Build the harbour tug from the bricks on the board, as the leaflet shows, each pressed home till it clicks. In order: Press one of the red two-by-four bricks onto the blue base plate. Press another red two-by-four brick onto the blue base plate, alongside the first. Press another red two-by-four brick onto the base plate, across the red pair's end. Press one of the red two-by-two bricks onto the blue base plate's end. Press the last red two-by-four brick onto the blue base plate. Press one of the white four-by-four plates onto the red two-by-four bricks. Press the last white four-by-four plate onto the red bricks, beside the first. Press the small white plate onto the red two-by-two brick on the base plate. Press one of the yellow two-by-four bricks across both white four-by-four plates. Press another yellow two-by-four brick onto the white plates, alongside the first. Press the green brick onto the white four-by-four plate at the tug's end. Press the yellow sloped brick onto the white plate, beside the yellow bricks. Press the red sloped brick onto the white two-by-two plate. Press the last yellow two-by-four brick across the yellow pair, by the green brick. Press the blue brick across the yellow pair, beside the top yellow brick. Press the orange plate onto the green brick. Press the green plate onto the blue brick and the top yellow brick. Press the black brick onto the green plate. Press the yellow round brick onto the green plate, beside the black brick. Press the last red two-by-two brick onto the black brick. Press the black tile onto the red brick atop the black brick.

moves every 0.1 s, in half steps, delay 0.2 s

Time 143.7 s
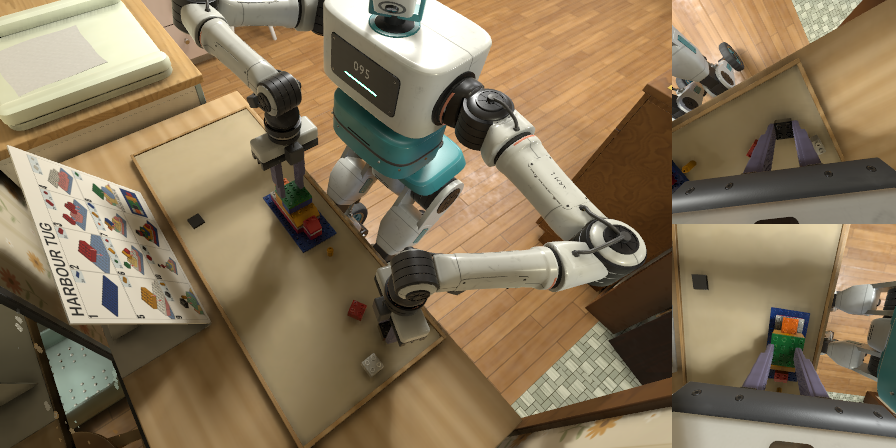C557 R476679385500600500581501559038e430609444 L531696309500600501530501404031e606630320

R393512484500496500500e483510528 L449476572500534500500
R393522484500494500500 L445478580502536499500
R395530484 L443480582502536499500
R395536484501496502500 L441482581502536501500
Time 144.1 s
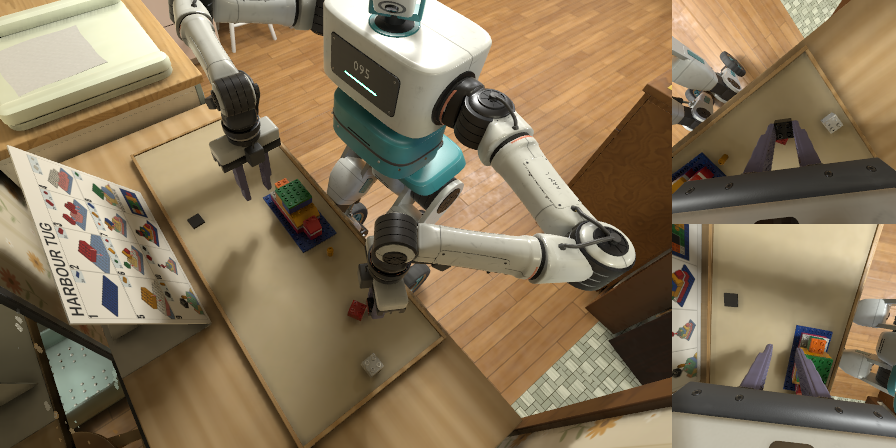C557 R453680381500600500578500562042e425612452 L521688323500600500506500400031e593627315

R397536485501494502500 L443480580501536502500
R406536485 L443480580500536500500
R414536486499496502500 L443480582502536499500
R438536490 L443480582502536501500
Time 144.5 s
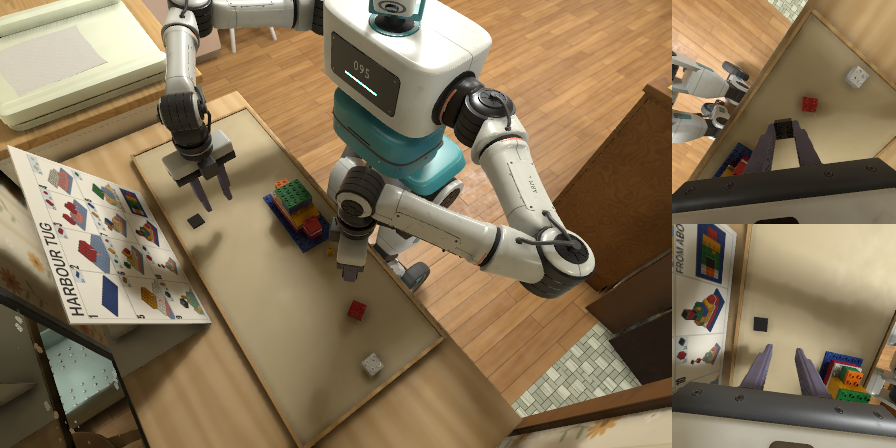C557 R430687378501600501576499565042e424618452 L509683341500600499479499402031e574626313

R464532492 L445480580501536502500e404480515
R486520496 L445480580501536502500
R498508499498498501500 L443480580502536501500
L443484582502536499500
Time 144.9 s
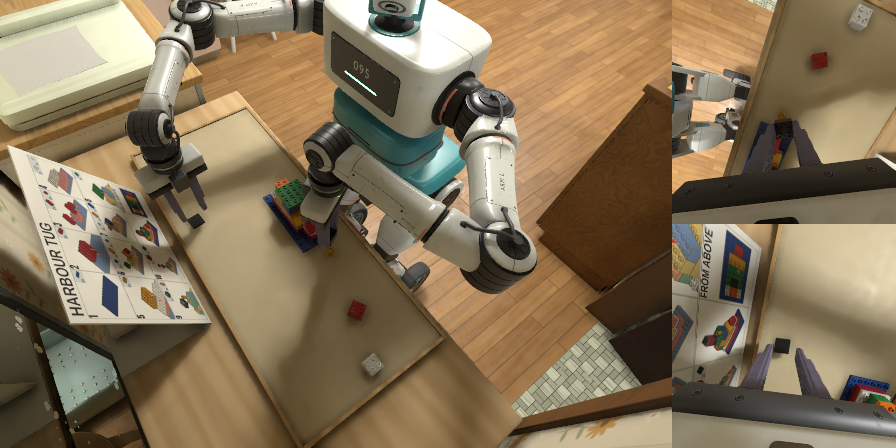C557 R419694376500600501575499566042e424621450 L498679357501600500456500410031e558623314

L443486582500536500500
L444490578501534502500
L447496573501532502500
L459504558501526502500
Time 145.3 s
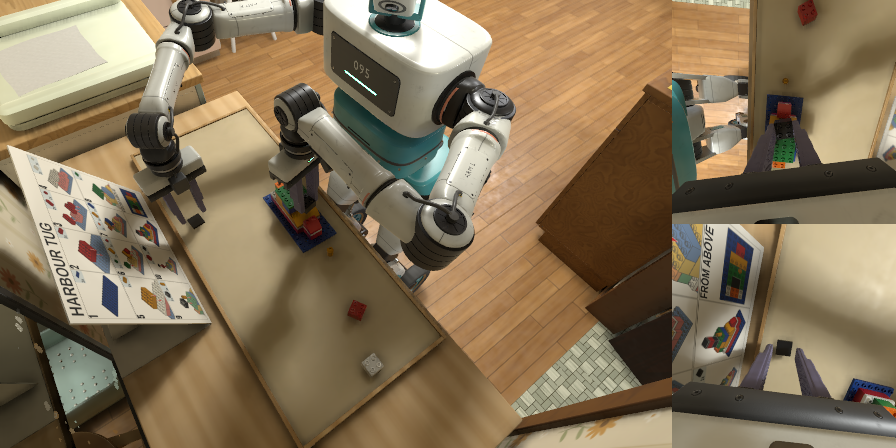C557 R418695376500600500574500567042e424622451 L484675377501600499430501428031e532620324

L471510542502518501500
L486514521502508501500
L495514506
L500510500
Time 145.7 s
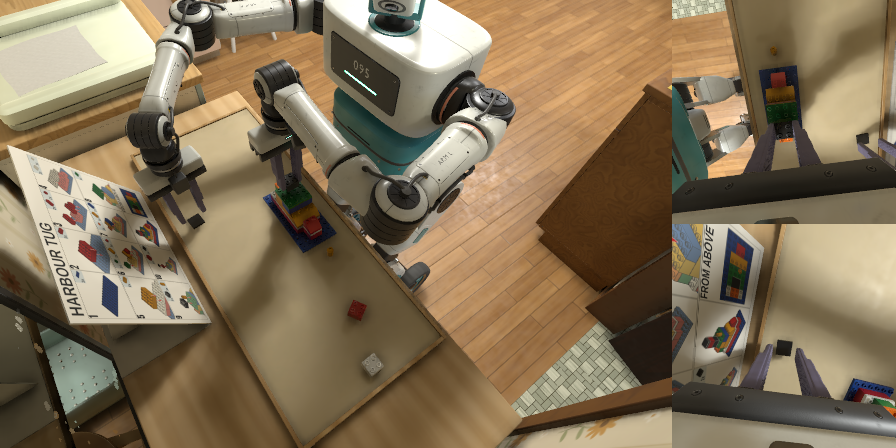C557 R418695376500600500574500567042e424622451 L476676388501600500419501441031e523620331

L501508498
R500502500
L500504500
hold
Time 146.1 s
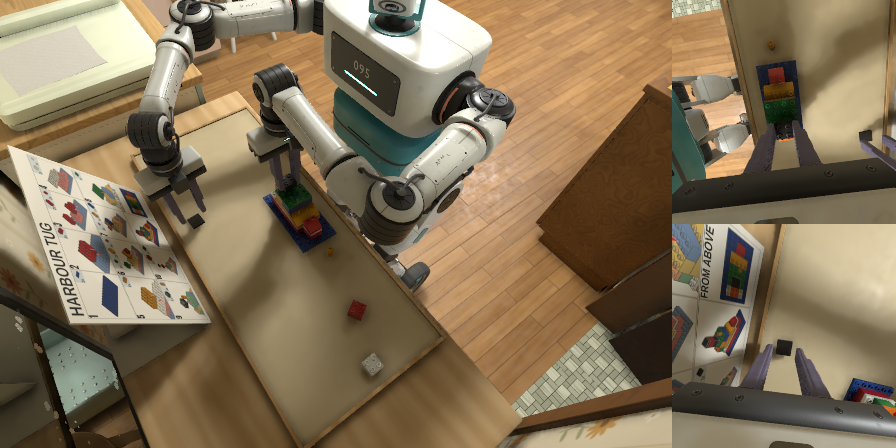C557 R418695376500600500574500567042e424622451 L476679388500600500419500441031e523621331

hold
hold
L502502499
L502504499
L502506499
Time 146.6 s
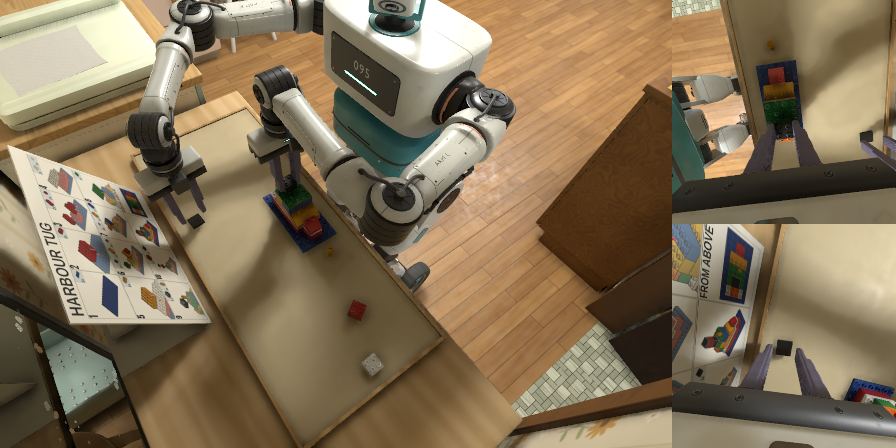C557 R418695376500600500574500567042e424622451 L476679388500600500419500441031e523622331

L502506499500502500500
hold
L501502498500500500500
L500502500
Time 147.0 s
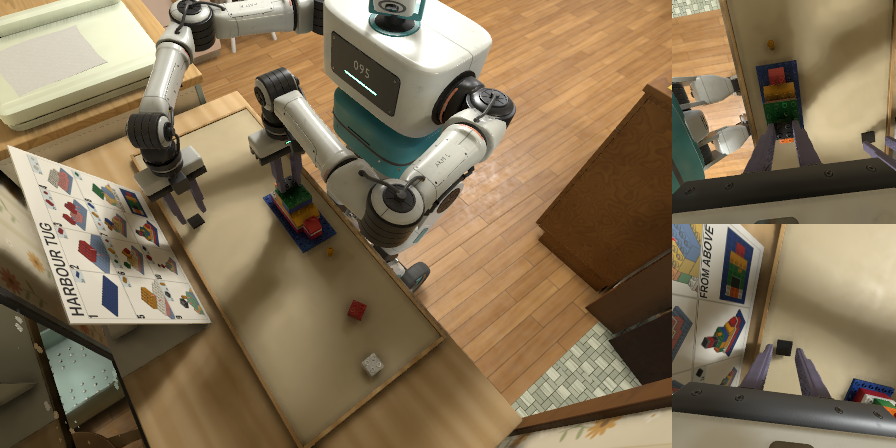C557 R418695376500600500574500567042e424622451 L476680388500600500419500442031e523622330

L499500504
L497500503
L496502499
hold
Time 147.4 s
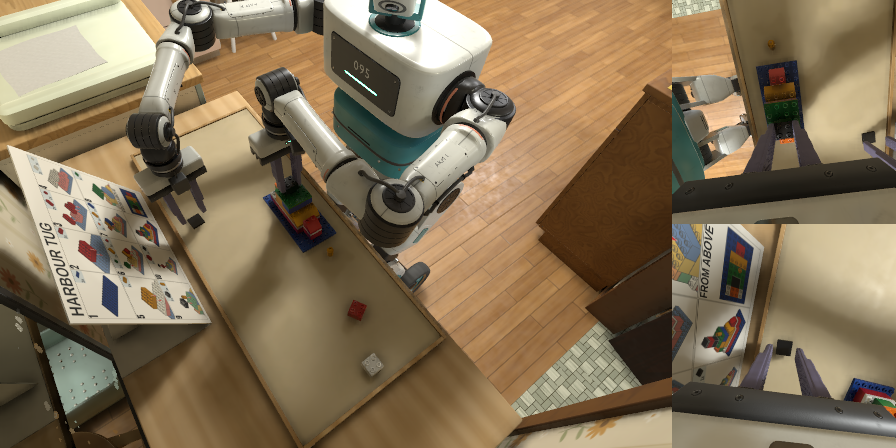C557 R418695376500600500574500567042e424622451 L476680388500600500419500442031e523622331

L499504498
L501512498
L499522498
L499522498
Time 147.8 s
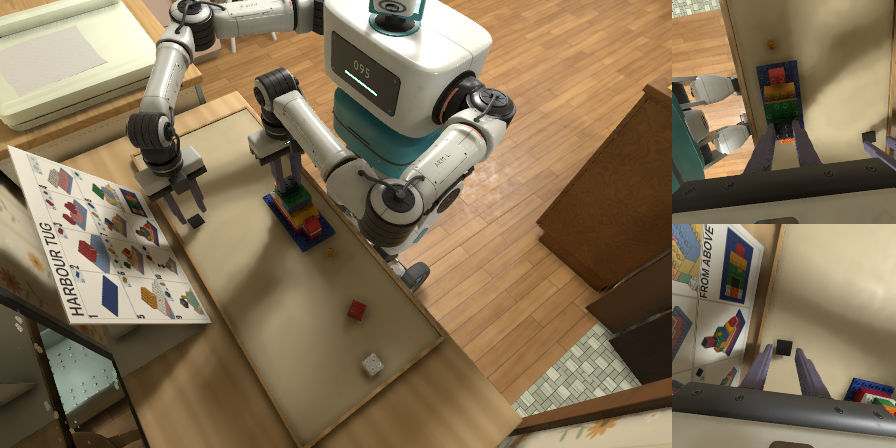C557 R418695376500600500574500567042e424622451 L476680388500600501419500442031e523623330

hold
L499510498
L501502498
hold
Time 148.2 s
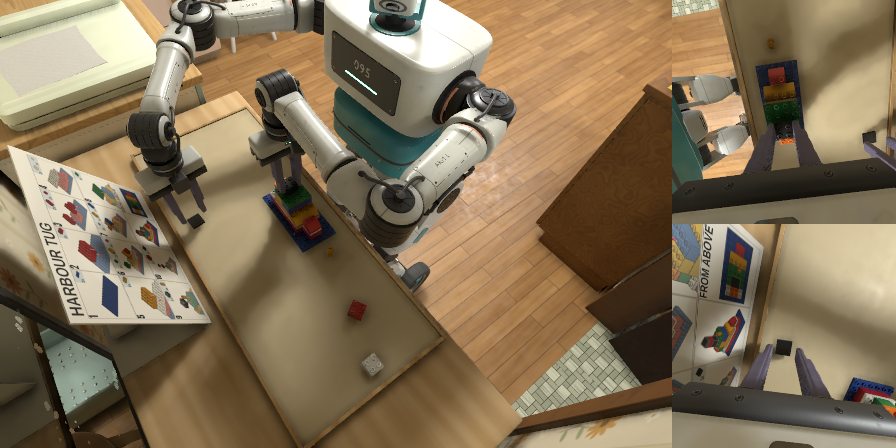C557 R418695376500600500574500567042e424622451 L476681388500600500419500442031e523623331

hold
hold
hold
L499502498500500500510
hold
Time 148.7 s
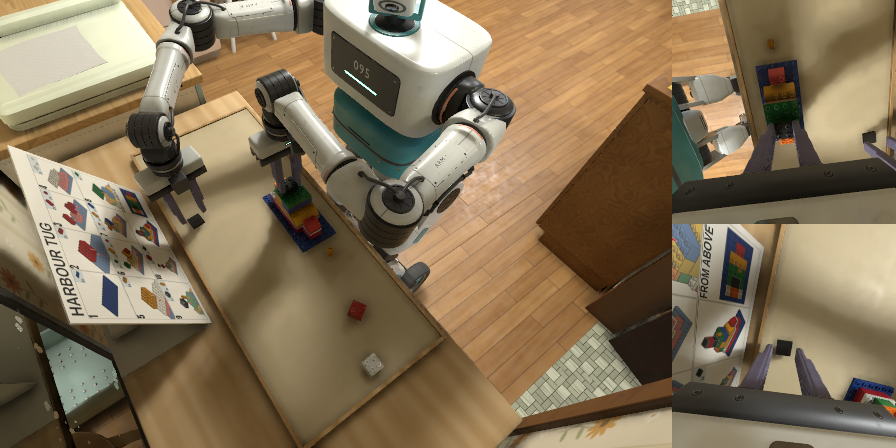C557 R418695376500600500574500567042e424622451 L476681388500600500419500442031e523623330

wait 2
L500500500
hold
L501496502
L500480500
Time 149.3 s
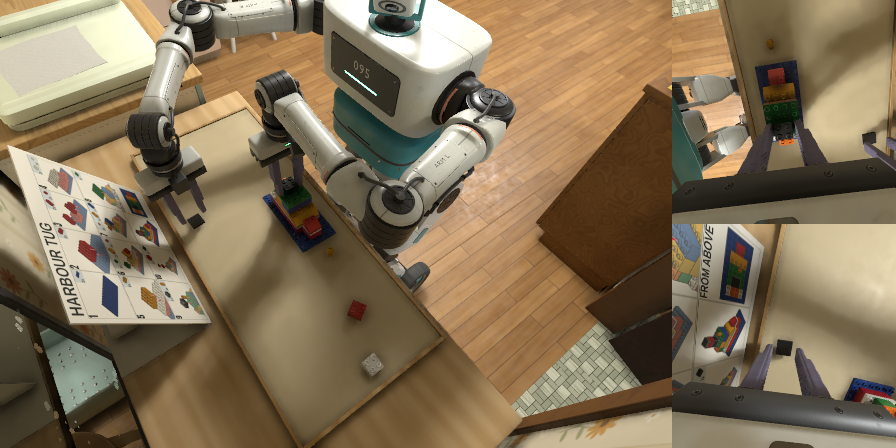C557 R418695376500600500574500567042e424622451 L476681388500600500419500442041e523623330

L501464498
L512462484
L524470468
L540488446
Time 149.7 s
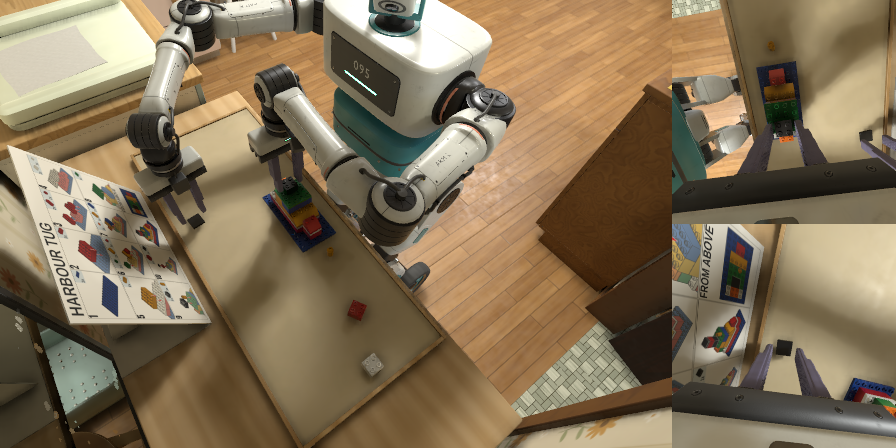C557 R418695376500600500574500567042e424622451 L476677388500600500419500442041e523621331

L554506431500498500485
L558522424
L556534424
L555542427e591524464
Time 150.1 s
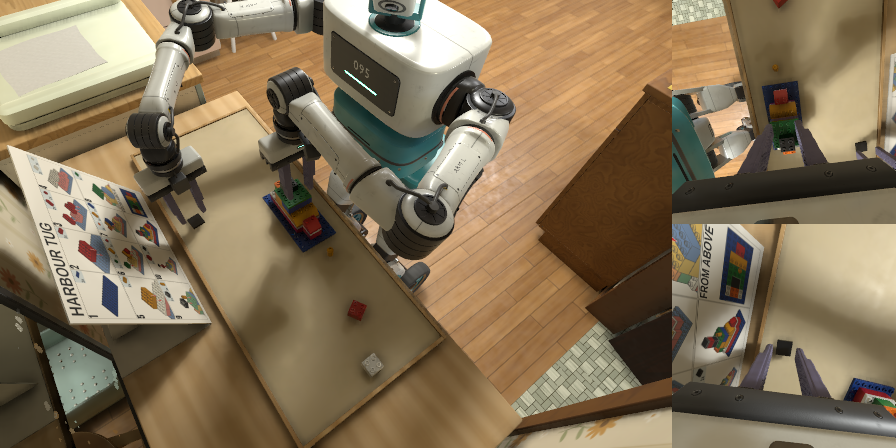C557 R418695376500600500574500567042e424622451 L486675375499600500419500441039e540622320

L552548432e586522474
L543554447
L528556462499498498500
L514550479
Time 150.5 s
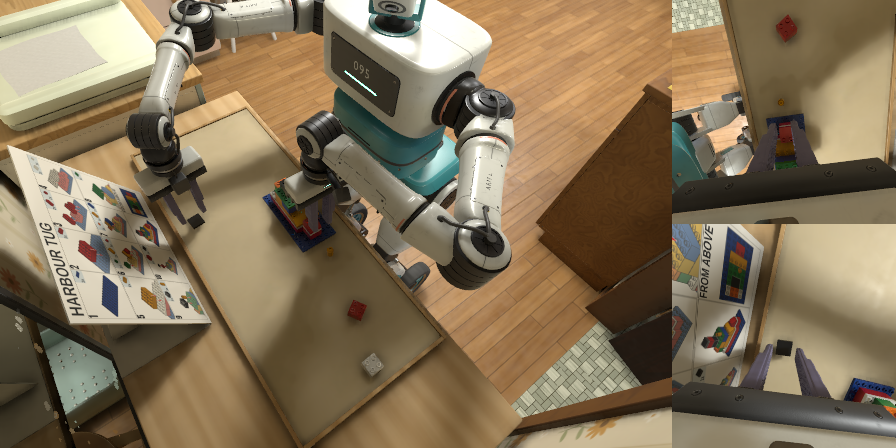C557 R418695376500600500574500567042e424622451 L498684360499600501419500441026e559628314

R500500500 L506540492
L502524499
L500510500
hold
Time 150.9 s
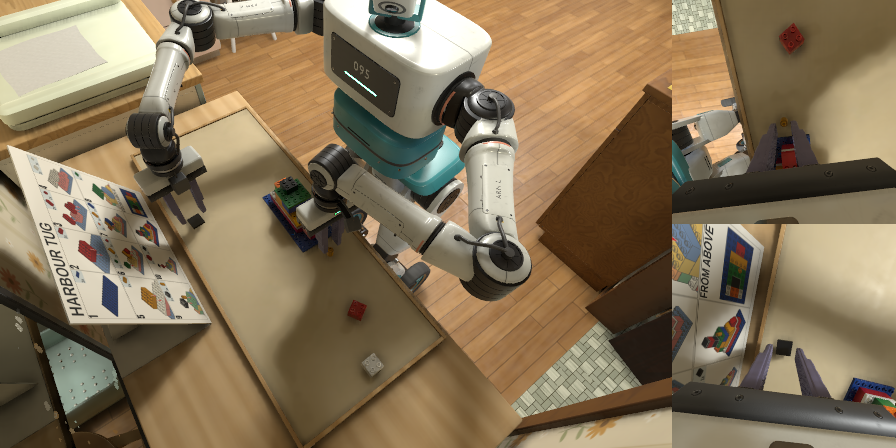C557 R418695376500600500574500567042e424622451 L501694356500600500420501440026e562632313

hold
hold
L500508500
L501516498
L501520498
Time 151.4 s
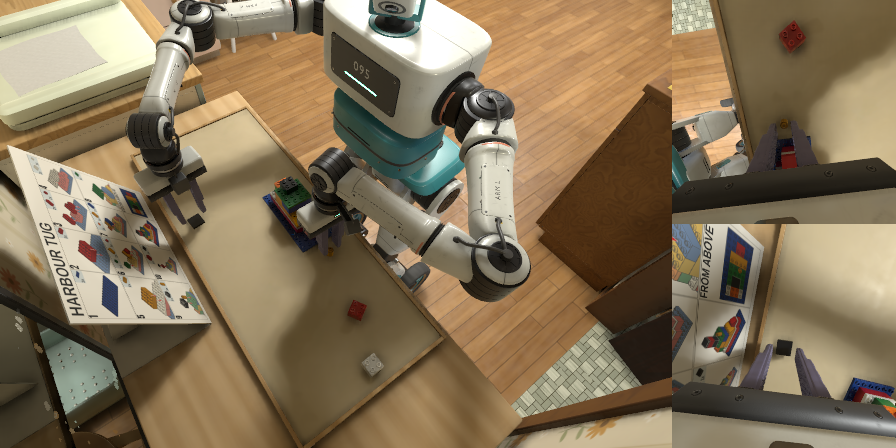C557 R418695376500600500574500567042e424622451 L500695356500600500420500440026e562633313

L500518500
L500514500
L500510500
hold
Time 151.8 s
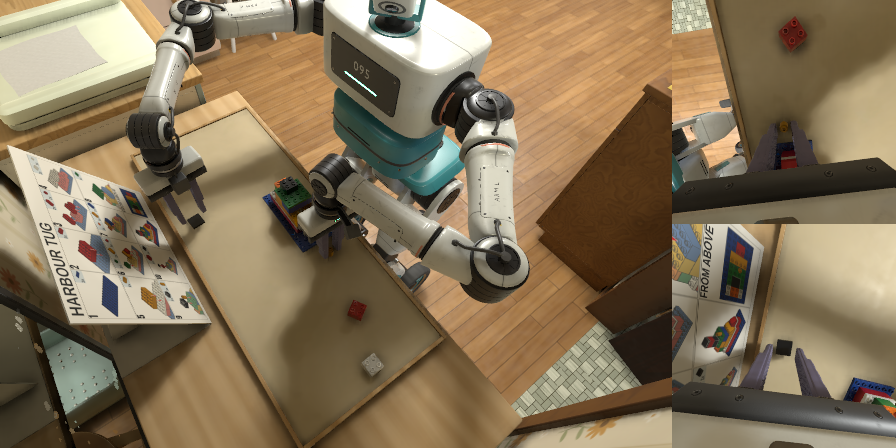C557 R418695376500600500574500567042e424622451 L501699356500600500420501440026e563634313

hold
L500500500500500500474
hold
hold
hold
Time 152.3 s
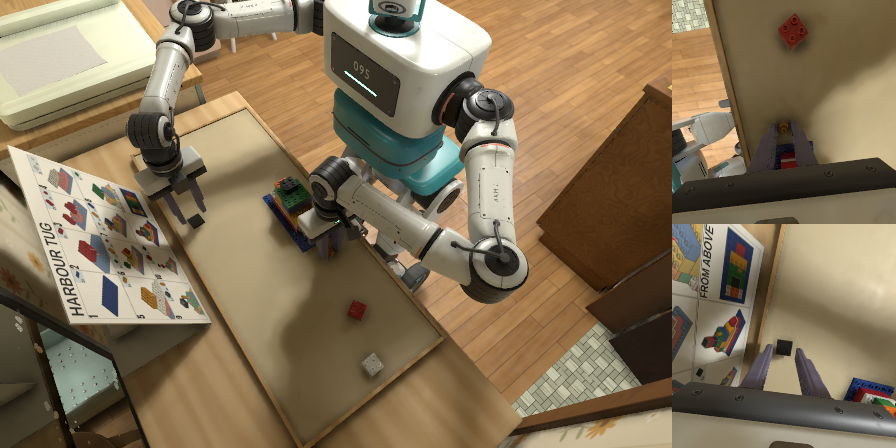C557 R418695376500600500574500567042e424622451 L501700356500600500420500440026e563635313

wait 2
L500498500
L500480500
L499458502
L488438514
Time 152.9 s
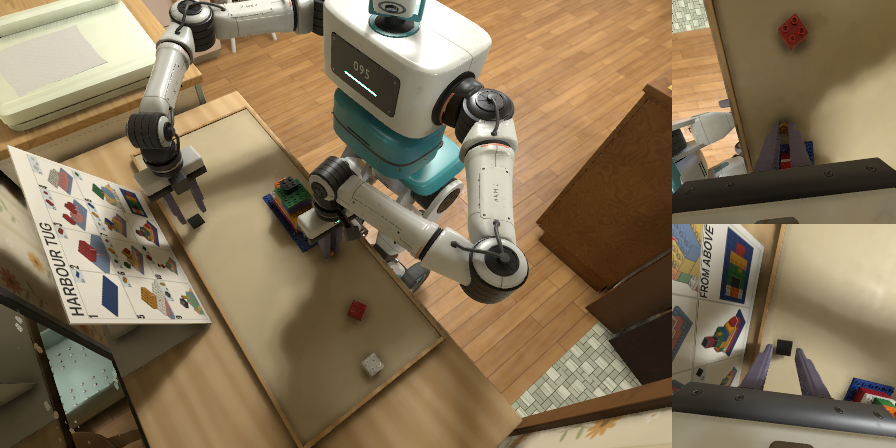C557 R418695376500600500574500567042e424622451 L501699356500600500420501440015e563634313

L477426528
L461428543
L450436555500502500500e419458523
L442448564
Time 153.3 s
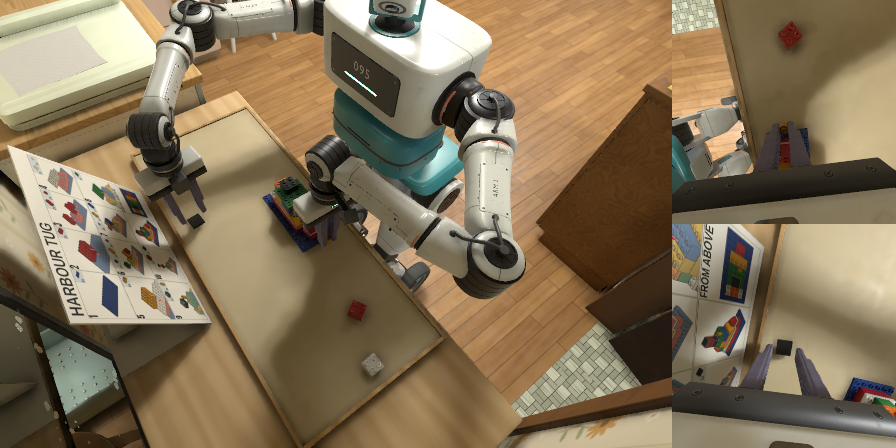C557 R418695376500600500574500567042e424622451 L498687359500600500420500440015e558629314

L443456566
L449468559
L456482549
L471506530
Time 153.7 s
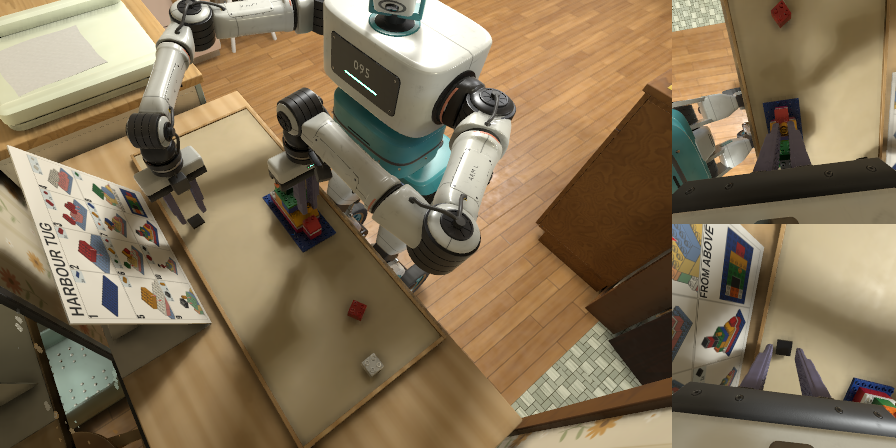C557 R418695376500600500574500567042e424622451 L485674373501600500419501441015e535620322

L486526515
L495526506
L499516502
L500510500
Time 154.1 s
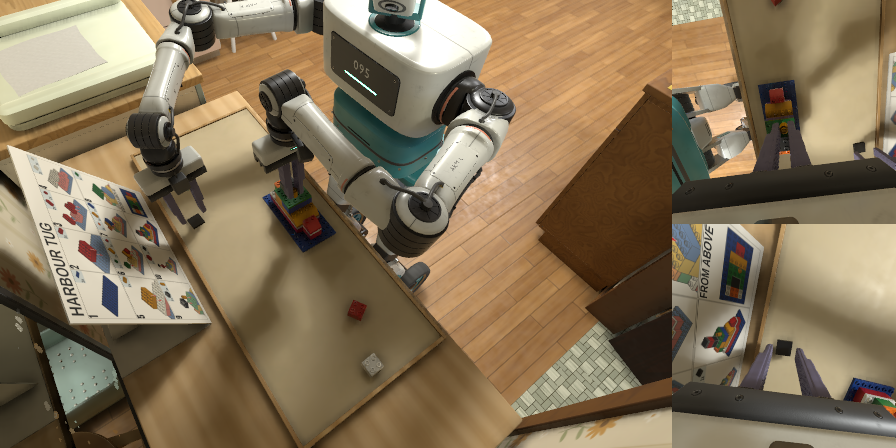C557 R418695376500600500574500567042e424622451 L480676379501600500419500441015e530621325

L500508500
L500506500
L500504500
hold
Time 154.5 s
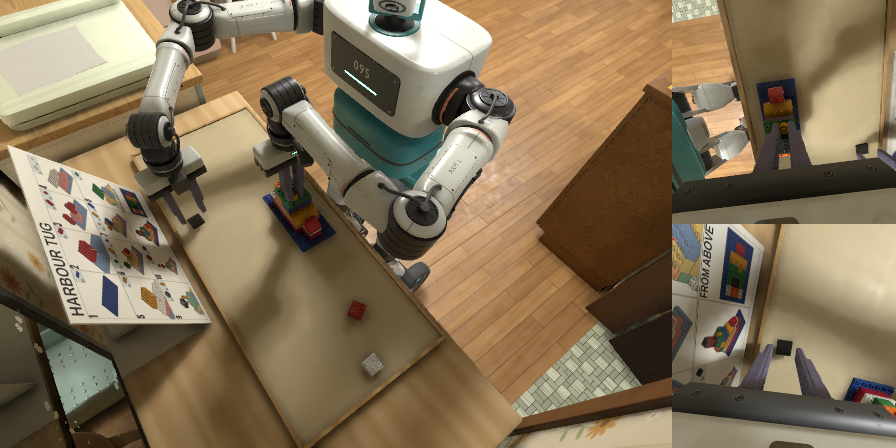C557 R418695376500600500574500567042e424622451 L479678379500600500419500441015e530622325

hold
hold
L502502499
L502506499
L502506499
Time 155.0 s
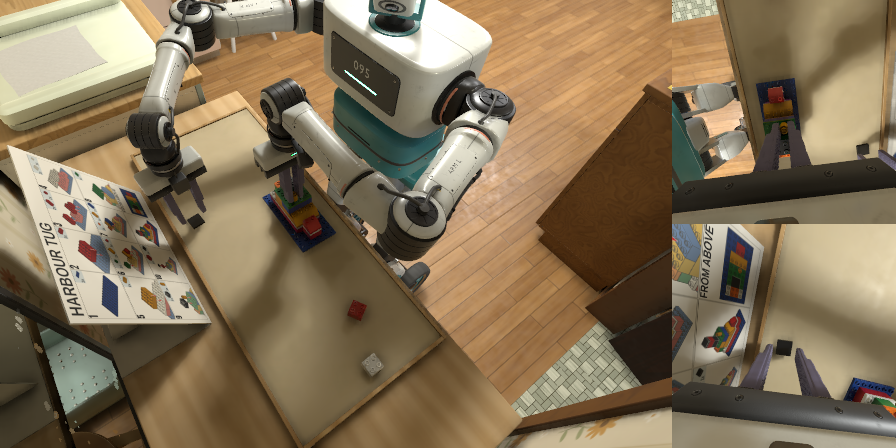C557 R418695376500600500574500567042e424622451 L480679379500600500419500441015e531623325

L500506500
L501504498
hold
L500500500
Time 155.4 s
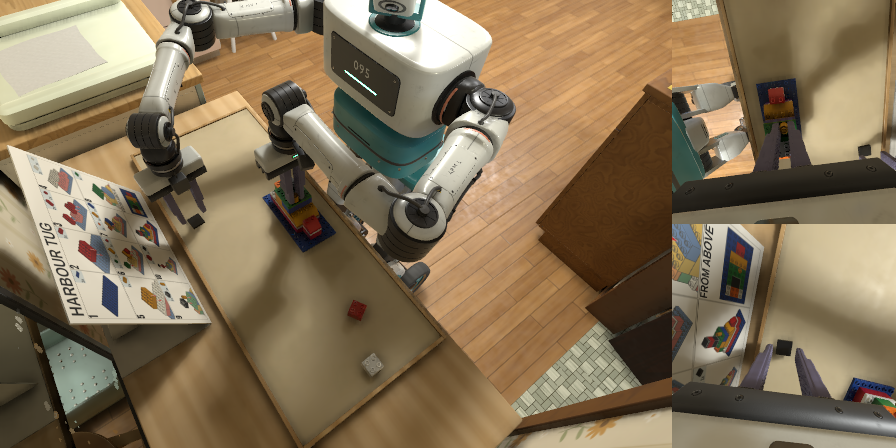C557 R418695376500600500574500567042e424622451 L480680379500600500419500441015e531623325

L501500502
L498500501
L496502499
hold
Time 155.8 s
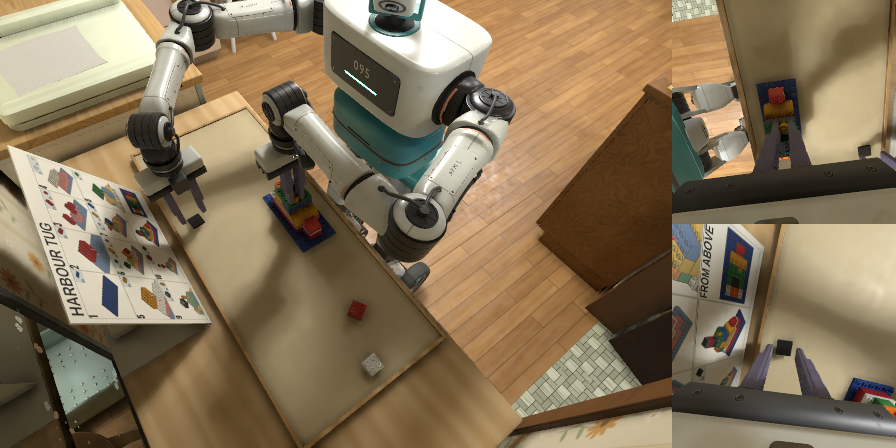C557 R418695376500600500574500567042e424622451 L480680379500600500419500441015e531623325

L500504500
L500512500
L500518500
L500514500
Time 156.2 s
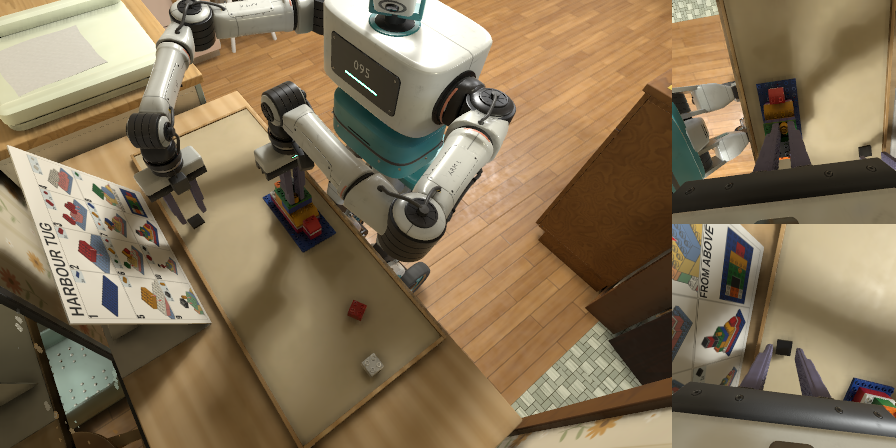C557 R418695376500600500574500567042e424622451 L480681379500600500419500441015e531624325

hold
L500508500
L500502500
hold
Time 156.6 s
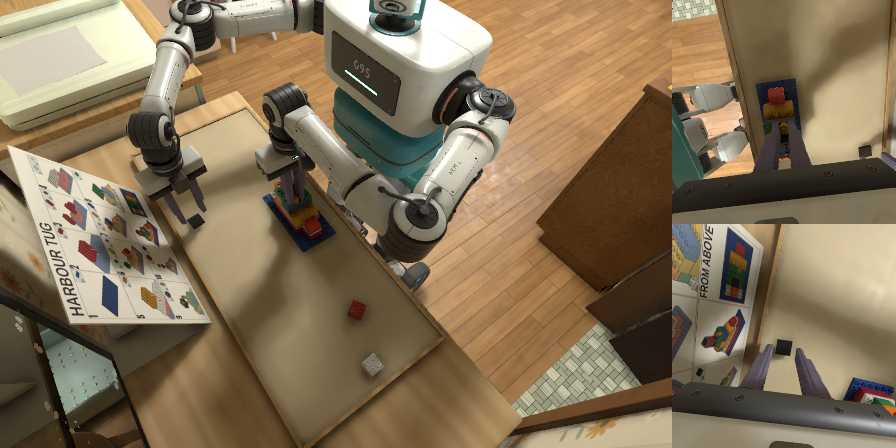C557 R418695376500600500574500567042e424622451 L480681379500600500419500441015e531624325

hold
L500502500500500500510
hold
hold
hold
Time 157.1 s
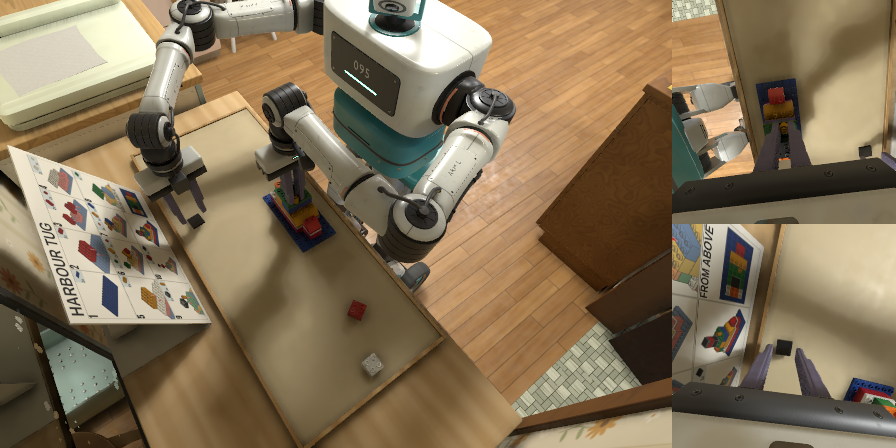C557 R418695376500600500574500567042e424622451 L480681379500600500419500441024e531624325

L500496500
L500480500
L501464498
L508462485500496500500
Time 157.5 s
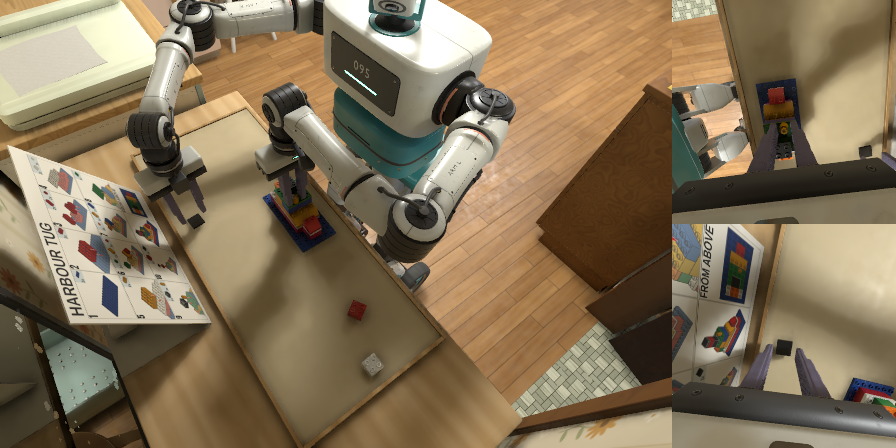C557 R418695376500600500574500567042e424622451 L480679379500600500419500441025e531623325

L519470467500490500500
L533486444500486500500
L544504426499482498517
L550518418499478498500
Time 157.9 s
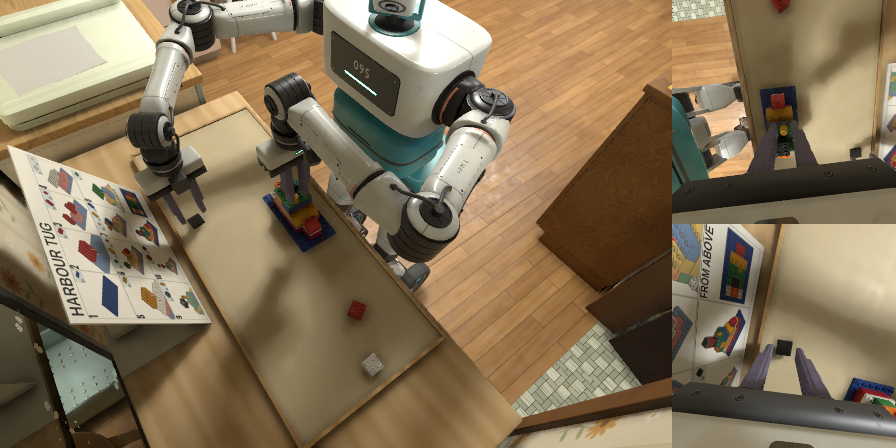C557 R418695376500600500574500567042e424622451 L484673372500600500423500436025e538620321

L552524417500478500500
L552530417500480500500
L550532418499480498500
L550532418499478498500e588514488
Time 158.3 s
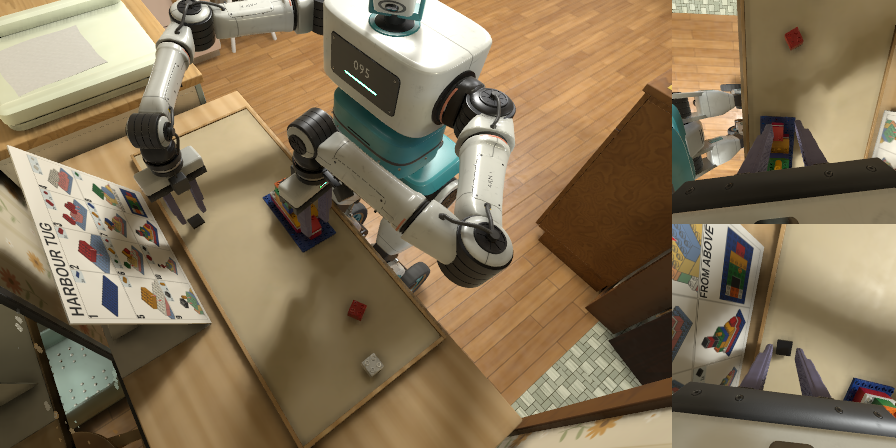C557 R418695376500600500574500567042e424622451 L495678354500600501435500424042e558625314

L550532418499478498500e588510492
L552532417500478500500
L548532418498478501500
L544532426498480499500
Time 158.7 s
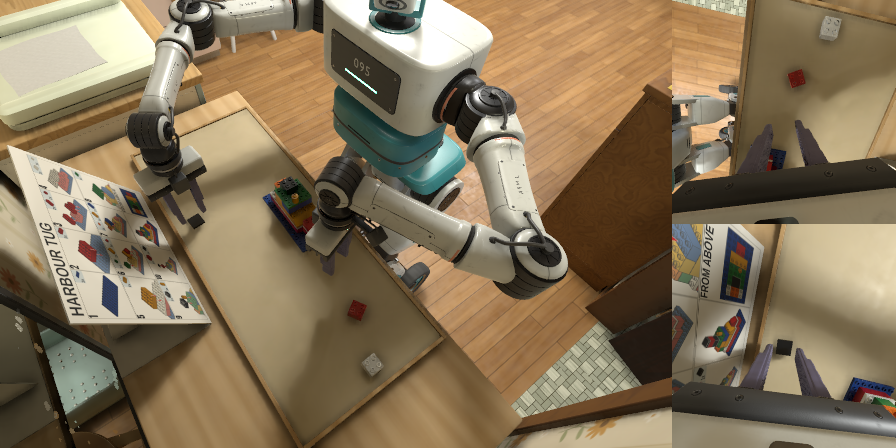C557 R418695376500600500574500567042e424621451 L505684338500600501446501416042e573627312

L539532436499484498500
L528530454500488500500
L517528474498492501500
L507518489
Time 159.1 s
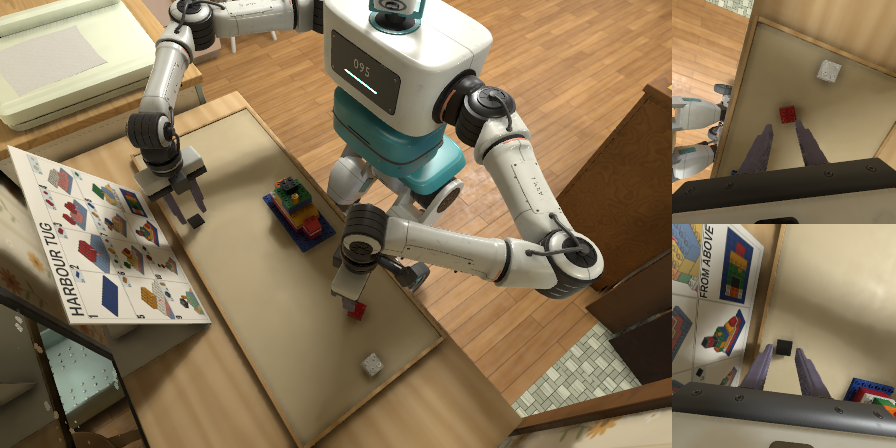C557 R418695376500600500574500567042e424622451 L514691323500600501458501409042e588630314

L501508498
hold
hold
L500500500
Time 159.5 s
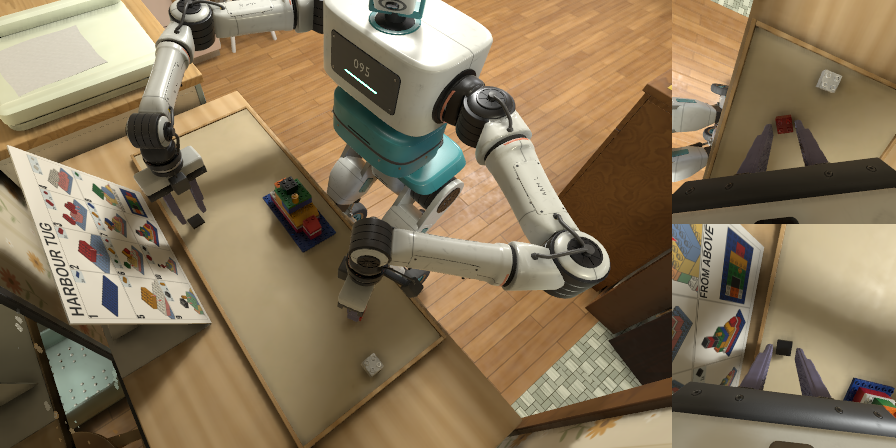C557 R418695376500600500574500567042e424622451 L516695321500600500461500408042e591631315

hold
L500502500
L500508500
L499516498
L499520498
L500518500
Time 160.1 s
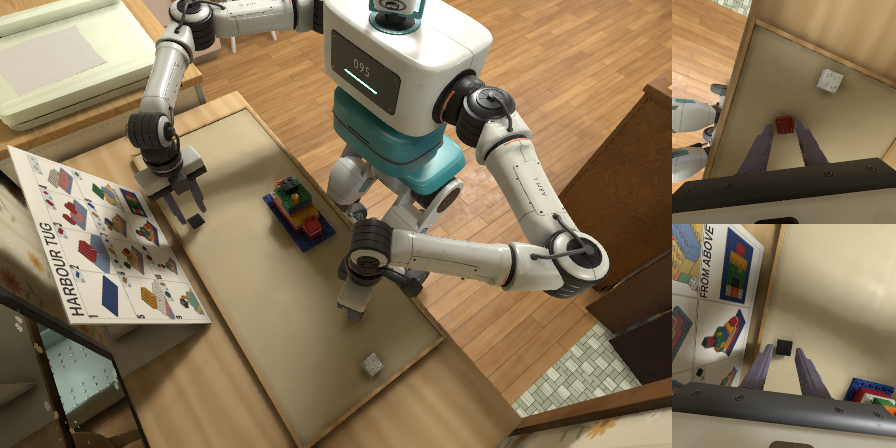C557 R418695376500600500574500567042e424622451 L516697321500600500461500408042e591631315

L500514500
L500510500
L500506500
hold
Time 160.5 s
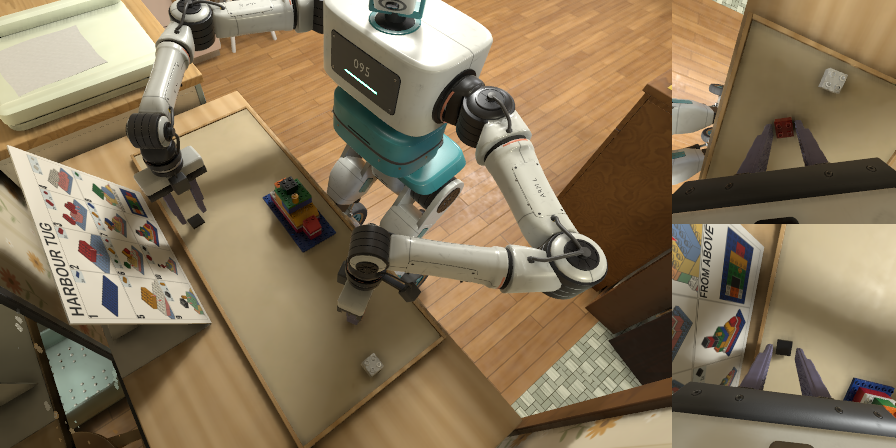C557 R418695376500600500574500567042e424622451 L516700320500600500461500408042e591632315

hold
L500500500500500500460
hold
hold
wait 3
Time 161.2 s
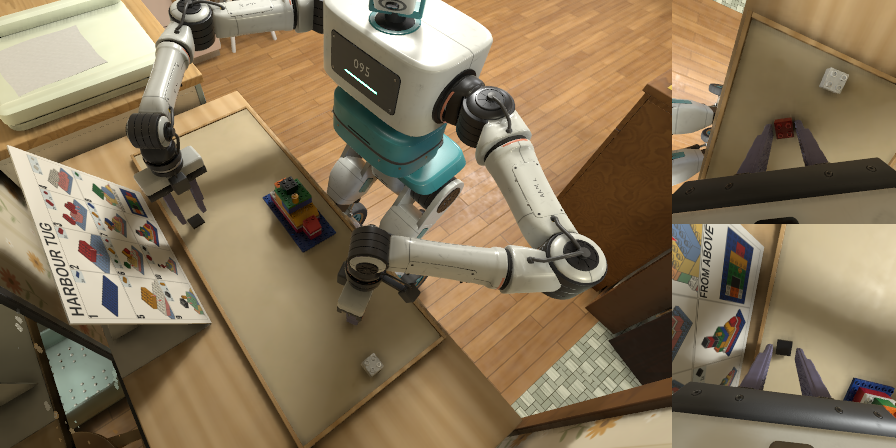C557 R418695376500600500574500567042e424622451 L516700320500600500461500408031e591632315

L500496500
L500478500
L499460502
L487452521500506500500
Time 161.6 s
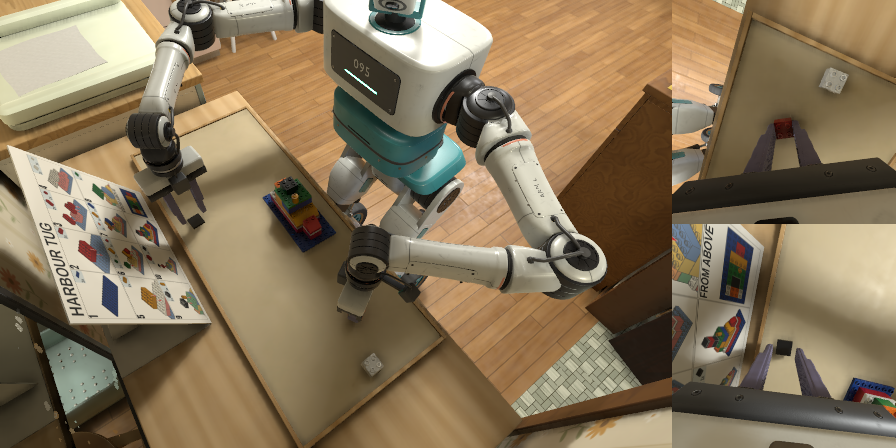C557 R418695376500600500574500567042e424622451 L516699320500600500460500408031e591632315

L474454544500512500500
L462458566499516498500
L452462582501520498500
L447464587502520499500
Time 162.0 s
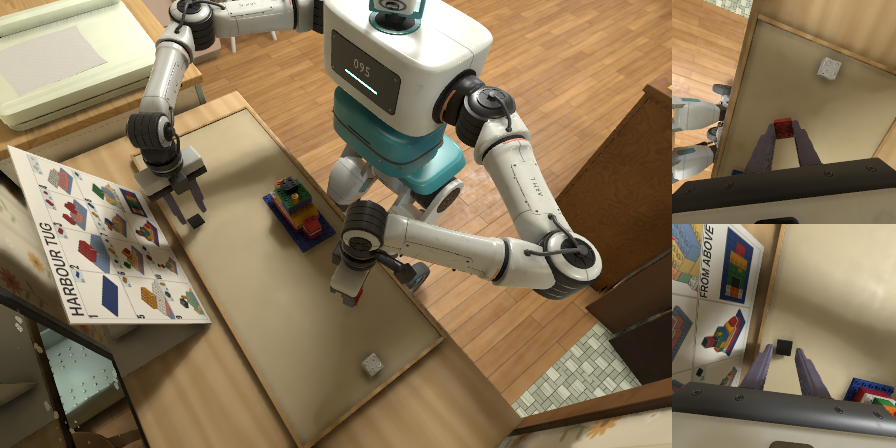C557 R418695376500600500574500567042e424622451 L512689327500600500455500411031e587630314

L448464589501520502500e412482500
Re500500500 L448464589501520502500e409476505
L448464589502520499500
L447466587502520499500
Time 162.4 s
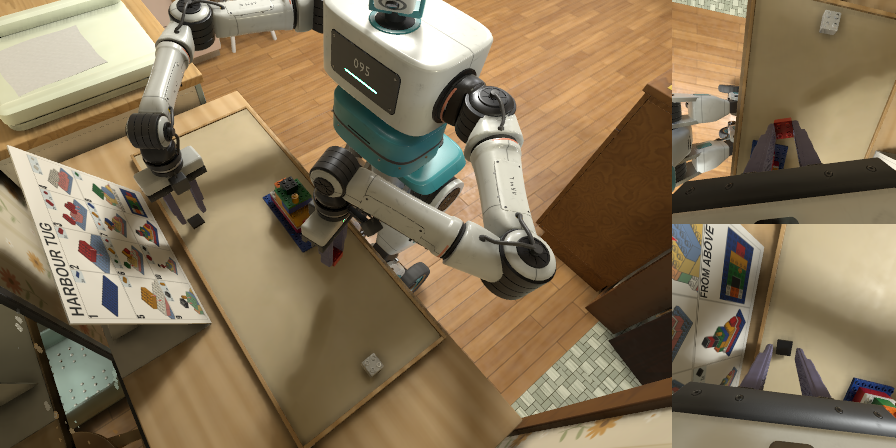C557 R418695376500600500574500567042e424621451 L499680349500600499440500420031e564626313

L447466587501520502500
L448468589501520502500e412454535
L446474590502520499500e415450543
L447482587502518499500
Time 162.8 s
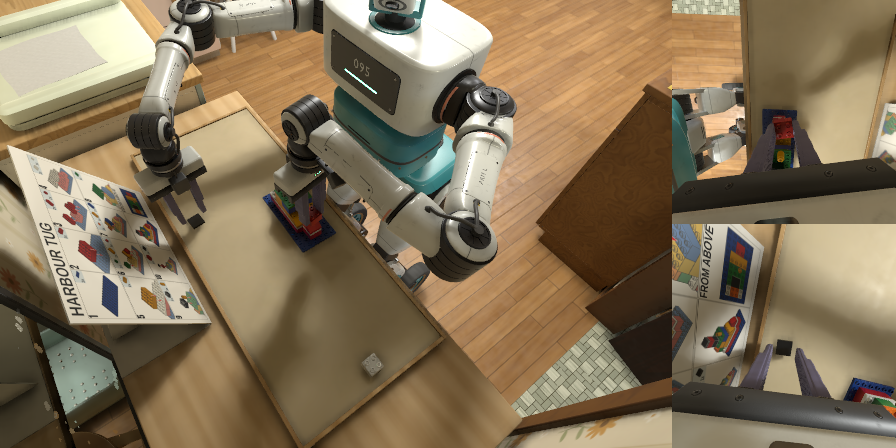C557 R418695376500600500574500567042e424622451 L487673368500600500429500430031e542619319

L452492584501518502500
L462502566501514502500
L472510546501510502500
L486514521
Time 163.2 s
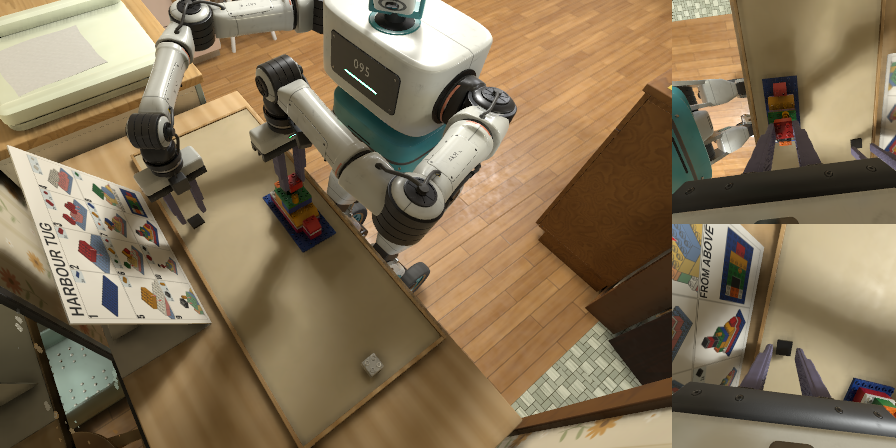C557 R418695376500600500574500567042e424622451 L478670384501600500421501439031e528615328

L495512506
L500510500
L500508500
L500506500
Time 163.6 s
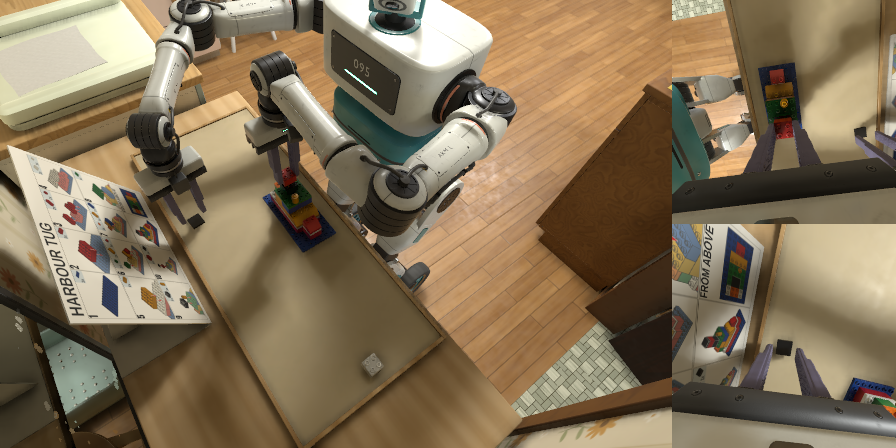C557 R418695376500600500574500567042e424622451 L475673388500600500419500441031e523616332

hold
hold
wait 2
R500510500 L502504499
R502522499 L502506499
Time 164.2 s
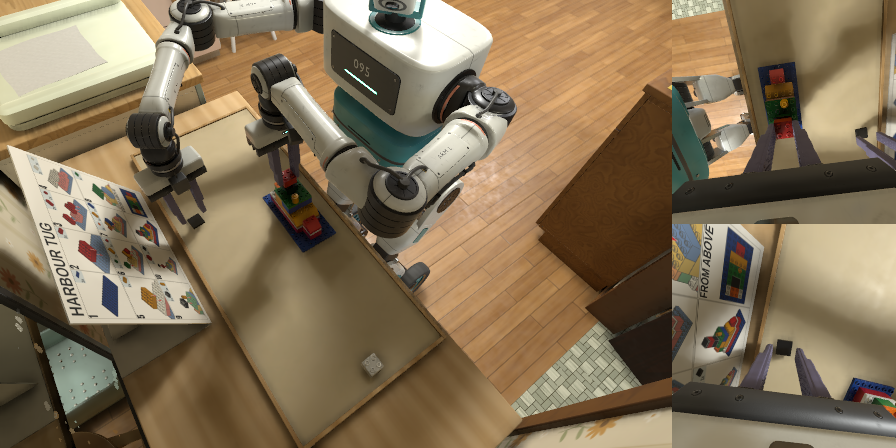C557 R418695376500600500574500567042e424622451 L475674388500600500419500441031e523617331

R502528499 L502506499
R500526500 L502506499
R500520500
R500514500500500500460
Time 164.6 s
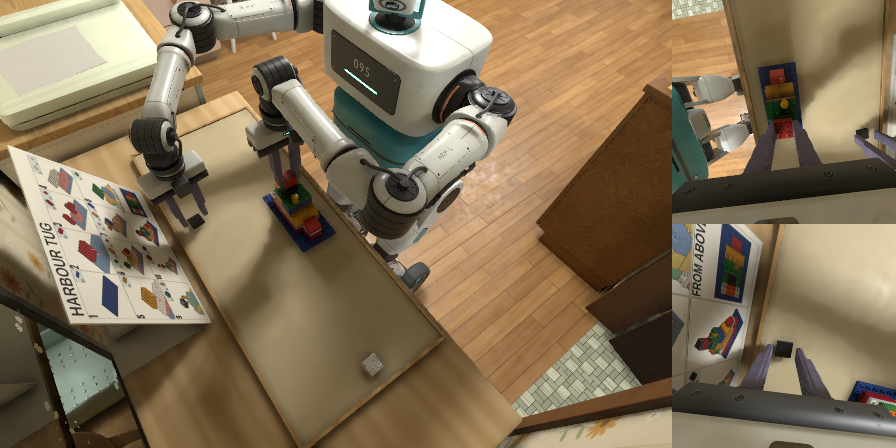C557 R419700376500600500574500567042e424624450 L476675388500600500419500441031e523617331

R500508500500500500460
R500502500500500500460 L501500502
R500500500 L498502501
R500500500500500500468 L496502499
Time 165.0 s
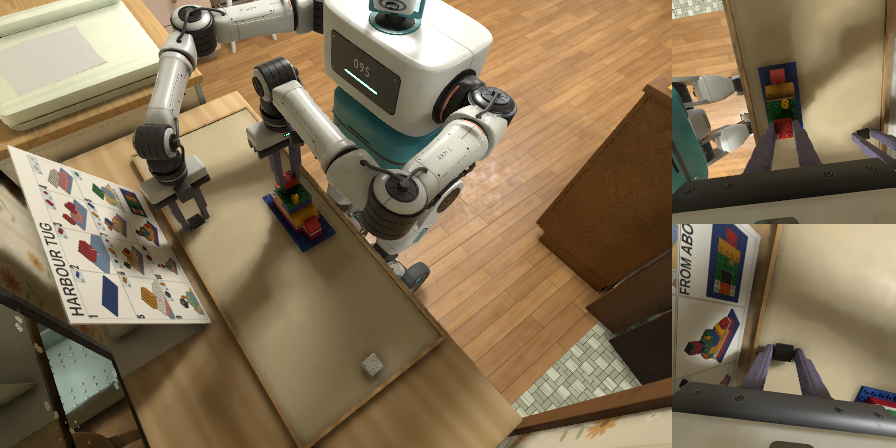C557 R419702376500600500574500567041e424625450 L476675388500600500419500441031e523617331

L498502499
L500504500
L500514500
L500522500
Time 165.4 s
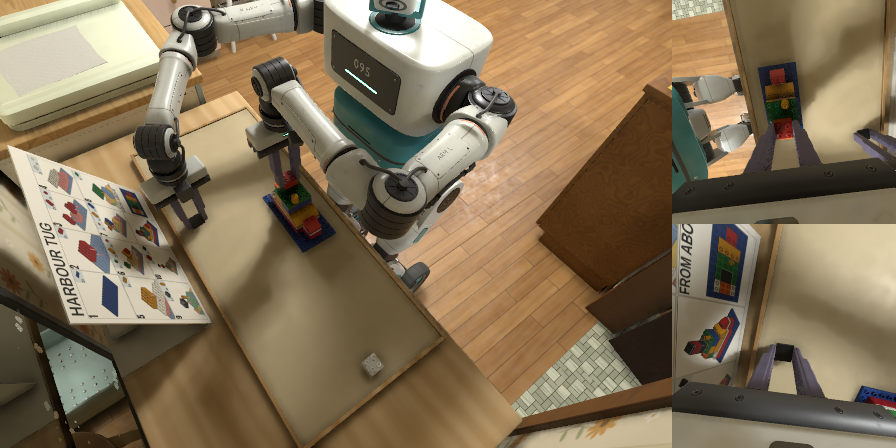C557 R419702376500600500574500567031e424625450 L476675388501600500419501441031e523617331

L500520500
hold
L500510500
L500502500
